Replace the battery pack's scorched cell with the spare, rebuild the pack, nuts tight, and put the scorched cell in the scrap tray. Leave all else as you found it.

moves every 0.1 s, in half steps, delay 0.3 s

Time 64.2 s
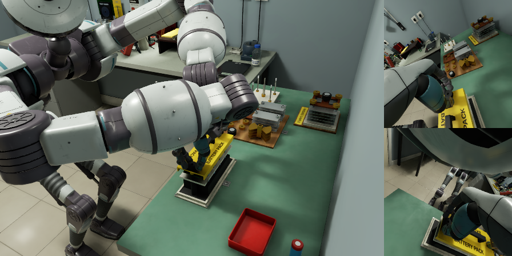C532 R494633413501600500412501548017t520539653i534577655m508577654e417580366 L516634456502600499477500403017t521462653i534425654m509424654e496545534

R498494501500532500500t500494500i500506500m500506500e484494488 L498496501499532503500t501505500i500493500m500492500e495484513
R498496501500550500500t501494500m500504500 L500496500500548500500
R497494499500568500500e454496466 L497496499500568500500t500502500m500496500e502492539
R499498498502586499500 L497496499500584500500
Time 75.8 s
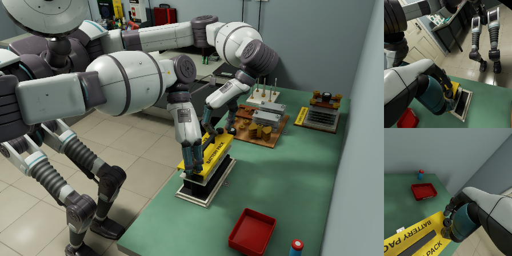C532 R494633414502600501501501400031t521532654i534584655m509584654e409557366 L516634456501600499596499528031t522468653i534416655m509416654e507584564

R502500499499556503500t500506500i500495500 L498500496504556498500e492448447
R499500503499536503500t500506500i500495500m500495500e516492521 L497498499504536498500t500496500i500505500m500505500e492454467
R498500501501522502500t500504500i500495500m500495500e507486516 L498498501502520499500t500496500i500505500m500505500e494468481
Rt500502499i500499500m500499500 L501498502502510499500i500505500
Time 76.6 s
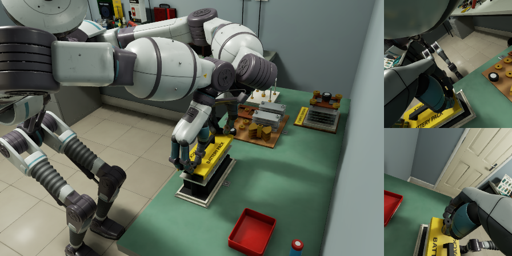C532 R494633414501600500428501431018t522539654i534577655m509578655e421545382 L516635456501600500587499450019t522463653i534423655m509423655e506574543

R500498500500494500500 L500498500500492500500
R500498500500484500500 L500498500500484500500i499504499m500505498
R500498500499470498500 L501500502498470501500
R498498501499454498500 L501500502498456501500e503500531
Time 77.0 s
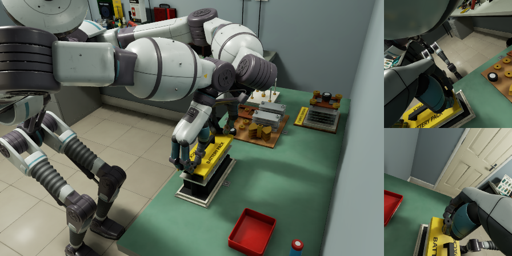C532 R494633414501600500428500430017t522540653i533577655m509578654e421546382 L516635456501600500587499450017t521461652i533423654m508423654e506574542

R498498501500436500500e470482483 L501500502500436500500t501493499
R500498500500420500500 L501498502500418500500t501492498
R500498500500406500500 L501498502497404499500t501491498e500502592
R498498501500398500500e436518436 L499500503498398501500e493496606
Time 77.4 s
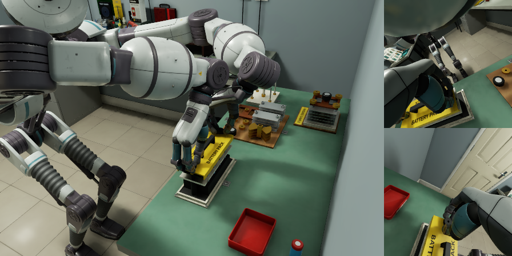C532 R494633414501600500443500418016t521540653i533576655m509578654e419545380 L516635456501600500595499468017t521461652i533424654m509423654e506575546

R497498499499396498500e427554415 L499498503498396501500
R499500498501398497500e418566410 L500500500496396502500
R499498498502398499500e407572410 L500500500496396500500
R499498498502400499500 L499500503496398500500
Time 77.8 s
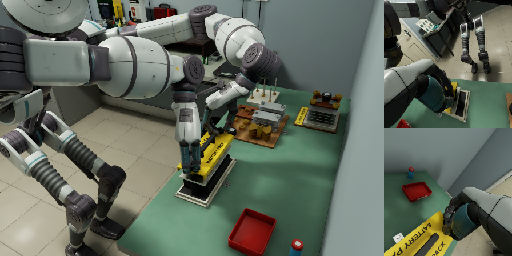C532 R494633414500600500503500400016t521540653i533576655m509578654e409543373 L516635456501600501595498530017t521461653i533424655m509423654e506574562

R498498496502408499500 L498500501496406500500e468452576
R500498496501416497500 L500500500497414499500
R501498497504424498500 L500498500497424499500e466428537
R501498497504434498500 L498500501497434499500
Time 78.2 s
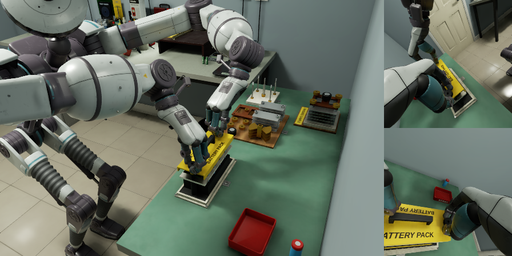C532 R493633414500600499568499427016t521540653i533576654m509578654e392557356 L516635456500600501552499586017t521461653i533424654m509423654e502568582

R501498497504442498500e453520477 L500500500497442499500e469422503
R501498497502446499500 L500500500499444498500e473428493
R501498497503446501500 L500500500499444498500e481452493
R503498497503444501500 L500500500499444498500t500493498i500504499e495488498
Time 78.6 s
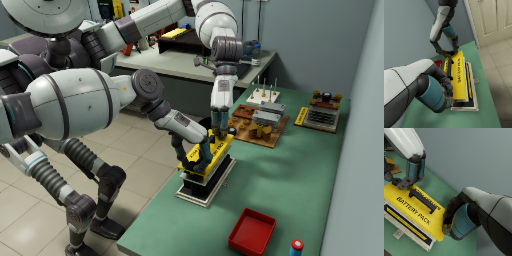C532 R493633414501600499596499473016t522540653i533576654m509577654e378563348 L516634456500600500500500600017t521461653i533424654m509423654e495555590

R504498498503444501500 L500500500500444500500t500492498e507516501
R504498498503444501500 L500500500500442500500e515534500
R502498499503440501500 L500500500500438500500e523546492
R501498497503434501500 L502500499499434498500t501492498e529556481
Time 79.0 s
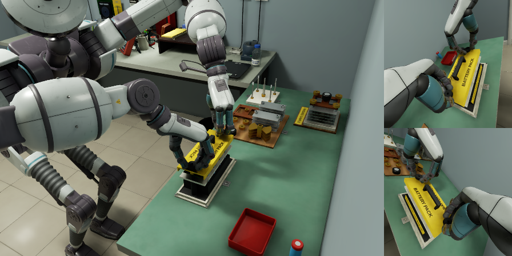C532 R493633413501600498599499512017t522540653i533576655m509577654e372566346 L515634456500600500462500592017t521461653i533424655m509423654e492545589

R504498498503432501500 L502500499499430498500e533562470
R504498498503428503500 L500500500500426500500e528540450
R502498499502422504500 L499500498500422500500
R502498499502416504500 L498500496502416499500
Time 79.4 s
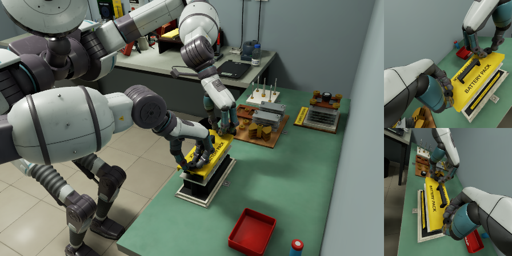C532 R493633413502600498585499552016t522540653i533577655m509578654e372571344 L515634456500600499427500568017t521461653i534424654m509423654e496554588

R502498499502406504500e581536525 L499500498502406499500e511472397
R503498501502400504500 L501500497503398501500
R503498503502396504500e601518545 L501500497503396501500e499466380
R503498503500396504500 L501500497503396501500t503491498m500502500e495472386
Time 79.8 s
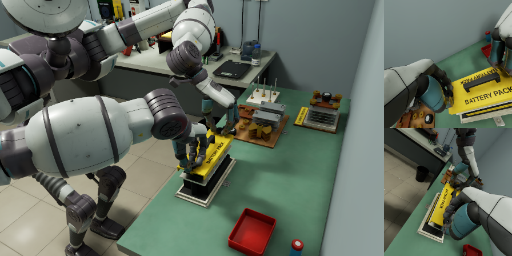C532 R493633413502600499547500589016t522541653i533577655m509578654e380580345 L515634456500600498402500520016t520461653i534424654m509425654e500558576

R502498504499396503500e600492558 L499498498503396501500t504490498i499504499m500503500e495486395
R502498504497398503500e592484559 L501500497503400501500e488478405
R502498504497404503500e581482558 L501500497503406501500e479464413
R502498504497416503500t500504499i500498499m500497499 L501500497503418501500t501495499i499502499m500502499e476462427
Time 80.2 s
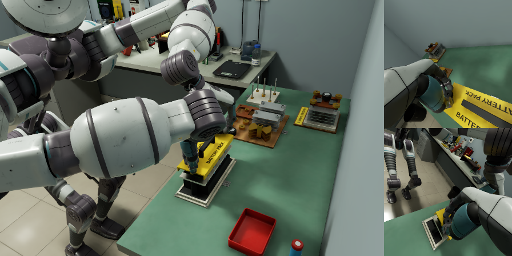C532 R494633413502600500477501597016t522541653i533577655m509578654e399584353 L515634456500600498413499451016t520461653i534425654m509425654e501553554

R501498502497434503500t500501500i500501500m500500501e548480540 L501500497501432502500t500500499i500499500m500499500e483476453
R501498502497454503500t500499500m500501500 L502500499501452502500t500501500e485478467
R501498502497470503500 L500500500501470502500i500499500m500499500e488480477
R498498501t500499500i500501500m500501499 Lt500501500i500499500m500499500
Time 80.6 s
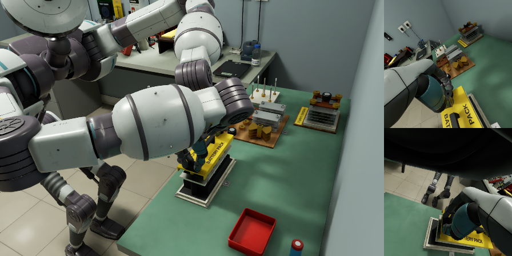C532 R494633413502600500422502562017t522540653i533577655m509578654e414582363 L516634455501600499461500408016t520461653i534425655m509425654e498548538

R498496501498502501500t500499500m500501500 L499498498500502500500t500501500i500498500m500498500
R500496500500520500500t500495500i500505500m500505500 L500498500500518500500t500505500i500495500m500495500e495488509
R500496500500536500500t499493500i500505500m500506500 L498496501500536500500t501505500i500492500m500493500
R498496501500554500500t500495500m500504500e469500475 L498494501500554500500i500494500
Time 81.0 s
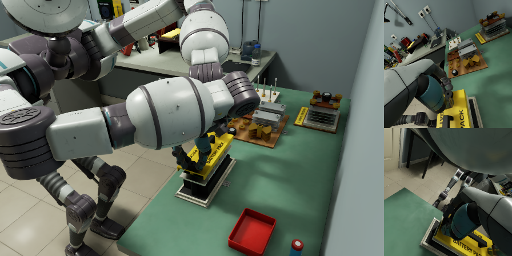C532 R494633413501600500409501542020t522538653i534578655m509580654e419580367 L516634455501600500485500401019t520462653i534423655m509423655e495545533

R497496499500572500500m500501500 L498494501500572500500i500498500
R497496499502588499500m500499500e433494453 L498496501500586500500t501501500
R499496498501598497500 L500496500500596500500e505490579
R497494499501602497500 L498496501498602501500e519528601
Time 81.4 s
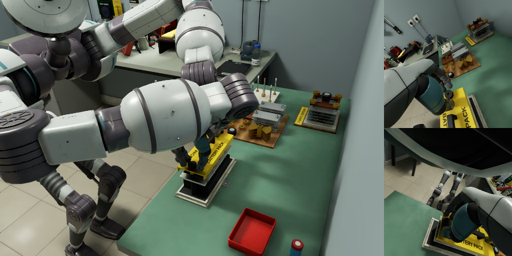C532 R494632413501600499421501561031t521532653i534583655m509585654e415580364 L516633455501600500463500407031t520467653i534416655m509416654e495542536

R497500499502604499500 L498502505498604501500e528562621
R500496500504604498500 L502498504497604499500e527578628
R498498501503604497500 L502500504497604499500
R497498499503600497500e405468468 L502498504497598499500
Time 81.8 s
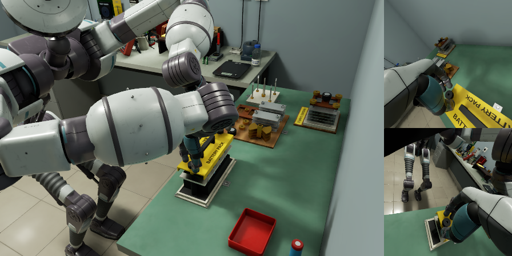C532 R494631413500600498475502597031t522532653i534584655m509584654e401578355 L515633455500600500414500449032t521468653i534416655m509416655e496543550

R498496501503592497500 L501496502498590501500
R498498501501582497500 L501500502498582501500
R499500503501576497500e453450497 L503502503498576501500e490534577
R501500502501570497500 L503502503496570502500
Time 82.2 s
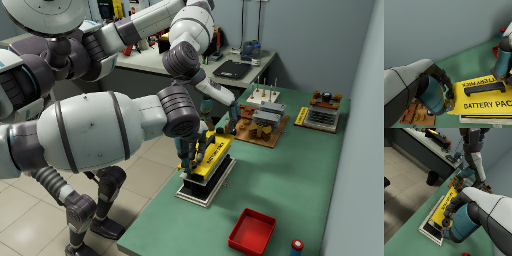C532 R494631413500600499545502589031t522532653i534584655m509584654e382574347 L515632456500600501402500519032t521468653i534416655m509416655e500555574

R498498501500568496500 L501500502496568502500
R498500501499566498500e486474504 L501502502499566503500e495526542
R500500500499566498500e502506499 L503502501499566503500
R502502499499568498500e515534495 L504500498499566503500
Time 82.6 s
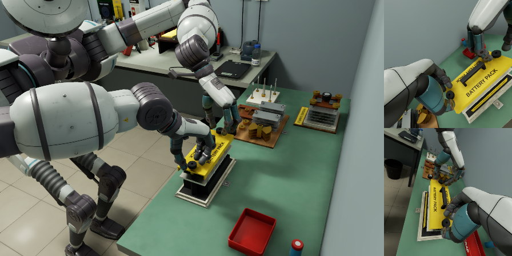C532 R494631413500600500585500553031t522532653i534584655m509584654e372564346 L515632456501600501426500567032t521468653i534416655m509416655e498561589

R502504499499568498500e523552492 L504502498499566503500
R501502502499570498500e541560499 L504502498499568503500
R501502502498570501500e552556503 L503502501499570503500
R501502502498574501500 L503502501499574503500
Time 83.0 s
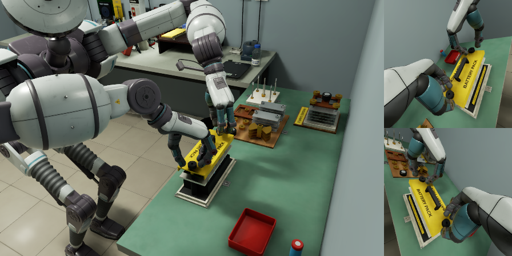C532 R493631413500600500600500509031t522532653i534584655m509584654e372564346 L515632456501600500464500593032t521468653i534416655m509416655e497566595

R503500501498578501500 L502502499499578503500
R501502502497584499500e581476538 L501506497502584504500
R501504502498592501500e592456553 L503504497502592504500
R501504502496600502500 L501502497501600502500e527530409
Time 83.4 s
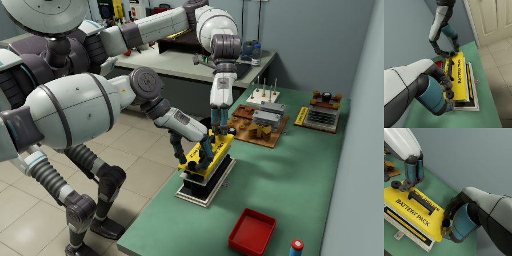C532 R493631414501600501592500461031t522532653i534584655m509584654e381573347 L516632456502600500512500599032t521468653i534416655m509416655e500574593

R503504501497604503500e598452568 L501504497503604501500
R503502501497604503500e590430578 L500502496503604501500m501500500
R503500501496604502500e579412587 L498504495503604501500e512500385
R500502500496604502500e569416590 L498506496504602500500e506496390
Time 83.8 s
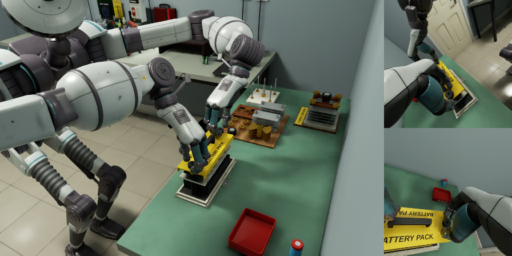C532 R494632414502600501551500414031t522532653i534584655m509584654e397567355 L516633456501600499568500573031t521468653i534416655m508416654e505583579

R500502500499598503500e559438577 L499502498504596500500e504488397
R500502500499588503500t500503500i500497500m500498500e546460563 L499502498504588500500t500499500i500502500m500502500e498484411
R500500500499572503500t500505500i500494500m500495500e533476544 L498500496504572498500t500495500i500505500m500505500e494464433
R500498500499554503500 L498500496504554498500t500492500e491452451
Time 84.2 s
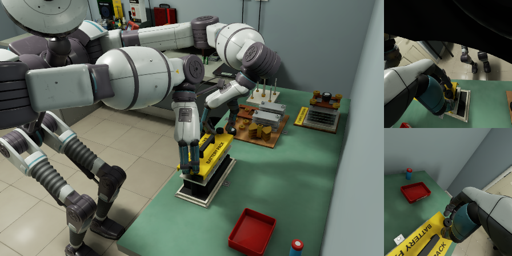C532 R494632414502600500481501402031t522532653i534584655m509584654e413553371 L516634456501600498600499509031t521468653i534416655m509416654e508584558

R500498500501534502500t499505500i500494500m500495500e513488520 L499498498504534498500t500496500i500505500m500505500e492454467
R500500500501520502500t499504500i500495500m500495500e508484518 L500500500502520499500t500497500i500505500m500505500
Rt500504500 L500500500502508499500t500501500i499500500m499500500e497484488
Rt501503499i500498499m500499499 Lt500497499i499501499m499501499
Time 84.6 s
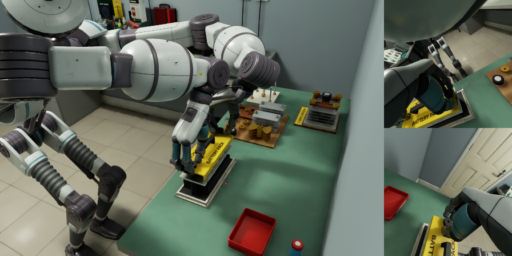C532 R494633414502600500434501425023t522536653i534579655m509580654e420547380 L516635456501600499591499458023t521464653i534420655m509420654e507578545

Rt501506498i499496498m499498498 Lt501492498i499502499m500502499
Rt501509497i499495498m499496498 Lt501491498i500504499m500504498
R500500500499498498500 L501498502500498500500i500505499m500504498
R500500500499492498500t501509498i499494499m500495499 L501498502500494500500t501492498m500505498
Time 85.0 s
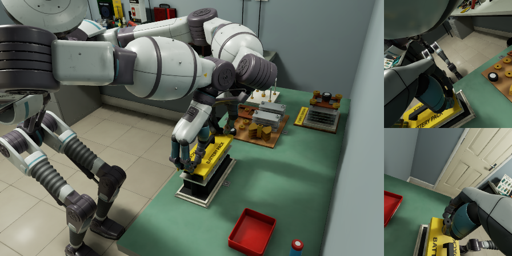C532 R494633414501600500428500431018t521539654i534577655m509577655e421545382 L516635456501600500587499450020t521462653i533422655m509422654e506574542

R500500500500484500500t501508498m500496499 L501500502500484500500
R500500500500470500500t501505499i499496499m500497499 L501500502500470500500
R500500500500454500500m500498499 L501500502498452501500e503500536
R498500501500432500500e471482484 L501498502498432501500
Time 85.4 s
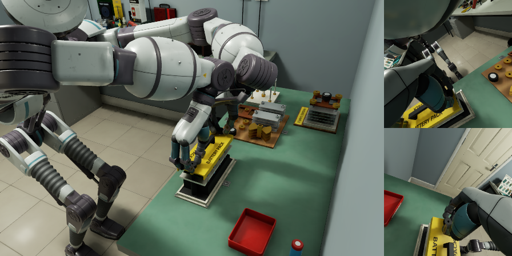C532 R494633414502600500429501429015t521540653i534576655m509576654e420545382 L516635456501600500588499452017t521461653i534423654m509422654e506574543

R498500501500418500500t501507498i499496498 L499498503498416501500
R498500501500408500500t500508498i499495498m500497499 L499498503498408501500e499502590
R500500500500404500500t500509498e441516441 L501500502498404501500e494494599
R498498501499402498500i499494499e431550419 L501498502498402501500
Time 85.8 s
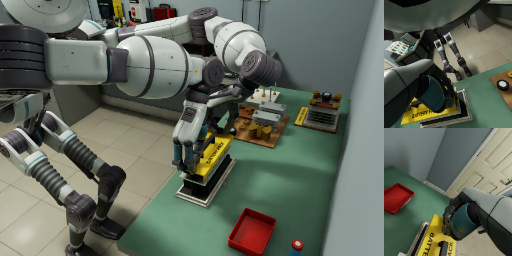C532 R494633414501600500455500411016t522540653i534575655m509576654e417543380 L516635456501600501598499482017t521460652i534424654m509422654e506574549

R497500499501404497500e423568412 L499498503498400501500
R499502498501404497500e417580412 L499498503496400502500
R499500498502404499500 L499500503496402500500
R498500496502408499500 L498500501496408500500e469454577
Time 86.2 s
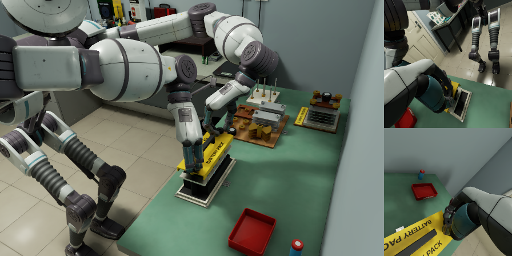C532 R494632414500600499520499402015t521540653i533575654m509576654e406546369 L516635456501600502589498546017t521460652i534424654m509422654e505573567

R498500496502414499500 L498498501497412499500
R498502496502422499500 L498498501497420499500
R500502496504430498500e437530467 L497500499496428500500e466426522
R501500497504436498500 L497500499497434499500
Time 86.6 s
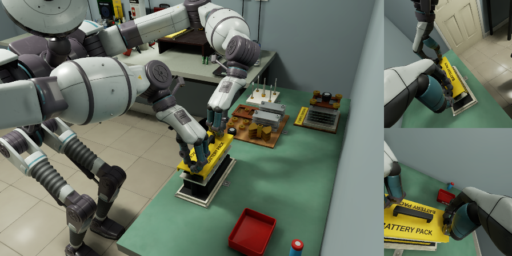C532 R494632414500600499577499436015t521540653i533575655m509576654e389558354 L516635456500600501541499591017t521460652i534423654m509423654e500566585

R500500496504440498500 L498498501497438499500
R500500496503442501500e467520486 L497498499499442498500e475438489
R503502497503444501500 L500500500499444498500e490472492
R504502498503444501500 L500502500500442500500e503502492
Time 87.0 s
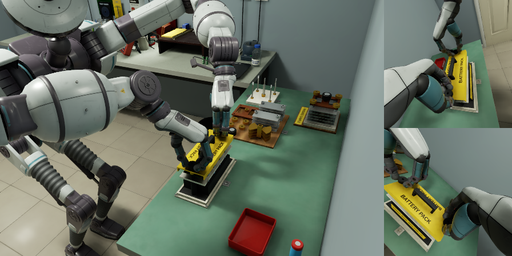C532 R493632414501600498598499482015t521540653i533575655m509576654e376564347 L516634456500600500490500599017t522461653i534423654m509423654e494551590

R503504497503438501500 L500502500500436500500e515526493
R503502497503434501500e504552489 L499502498501432497500e524542489
R503500497503430501500e517582490 L501500497501428497500e531552475
R501502497503426503500 L499500498499426498500e534558463
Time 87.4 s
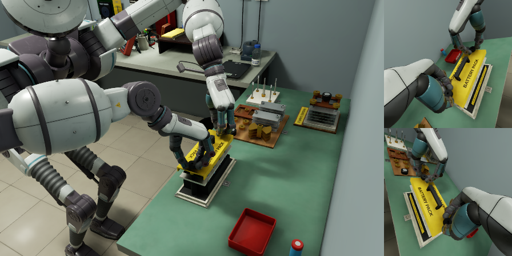C532 R493632414501600498597499523015t521540653i534575655m509576654e371567345 L515634456499600499452500587017t521461653i534424654m509423654e491543589

R503502497502422504500e544562505 L499500498500422500500e534550448
R504498498502416504500 L499498498502416499500
R502498499502416504500 L499498498502416499500t502491498i499505499
R502496499503428503500e563516522 L498496496504428498500
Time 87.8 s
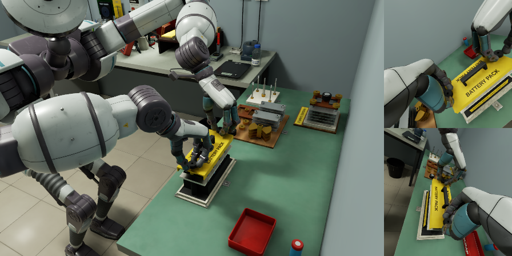C532 R493632413502600498575499566015t522540653i534575655m509576654e374579343 L515634456499600499416500554017t522461653i534424654m509423654e497553585

R502498499502446504500 L499498498504444498500
R503496501499464503500 L500498500502464499500
R501498502499480503500 L500500500503478501500
R500498500501492502500
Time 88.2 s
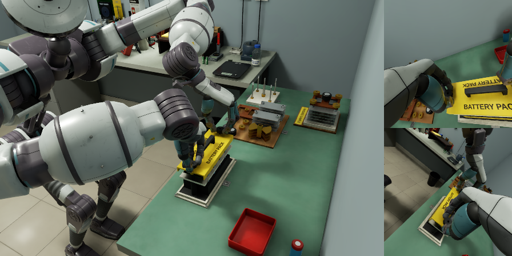C532 R494632413502600499529500596015t522540653i534575655m509576654e385587347 L515633456500600498400500501017t522461653i534424655m509423654e500555570

hold
R500500500501500502500
hold
R500496500t500505498i499495498m500498499 L501496502
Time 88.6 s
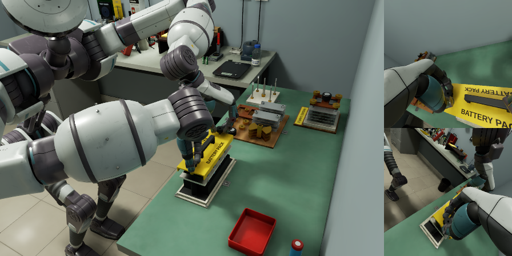C532 R494631413502600499511500599015t522540653i534575655m509576654e390588349 L515633455500600499402500483017t522461653i534424655m509423654e501554563

R498480496 L500480504
R494468492500504500500t500506498 L501468513500504500500
R484472483500518500500 L504472524500518500500t501492498i499504498m499503499
R474486472500534500500e439486477 L509488540500534500500t501494499i499503499
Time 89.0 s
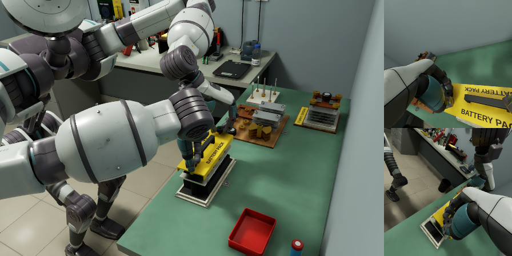C532 R494631413501600500511500599015t521540653i534575655m509576654e391588349 L515633456500600499401500483017t522461653i534424655m509423654e501553563

R465496461500546500500 L513496553500546500500t501493499e493542611
R460498454500552500500t501508498 L517498562500552500500t501492498i499504499e487556628
R456502452500554500500t501509498m500497499 L519504566500554500500t501491497i499505498m500504499e478556628
R462504454500554500500t501510498i499495499 L516504561498554501500e469542621
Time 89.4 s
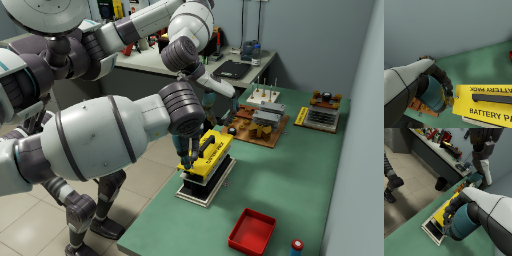C532 R491627409501600499523500597016t521539653i534575654m509576654e384585346 L516628460500600500400500495017t522461653i534424654m509423654e499553572

R465520461500554500500 L512520552498554501500t501491498i499506499m500505499e469544602
R475536469500554500500i499494498 L511536539498554501500e471544587
R485562481500554500500 L507564525500554500500
R493580490500552500500 L505582511500554500500
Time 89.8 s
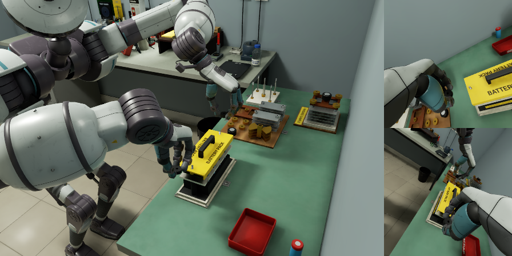C532 R483627400500600499557500582015t521540653i534575655m509576654e365584341 L520629472500600500405500532017t522460653i533423654m508423654e496563597

R498592496499552498500e470514496 L503594503501552502500e494550531
R500594500499552498500e481514497 L503596501499552503500e496544520
R501586502499548498500e493514499 L500590500498548501500e501536513
R501576502499542498500 L500578500498542501500
